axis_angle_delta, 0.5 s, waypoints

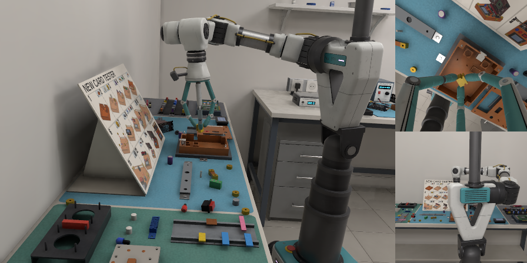R 511 -25 95, -11 2 -99, -17 -99 0, 17, tips 0 -15 199, 13 8 199, -13 7 199. Base. Camera 739 961 398, -21 -93 -31, -98 20 6

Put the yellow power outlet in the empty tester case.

position: -0.1 -6.5 -0.6; rotation: -0.14 0.10 -0.99 54.1; gripper: 0.3; thumb: 0.0 0.5 -0.2; index: -0.7 -0.4 -0.3; middle: 0.8 -0.4 -0.3
base: 0.0 0.0 0.0
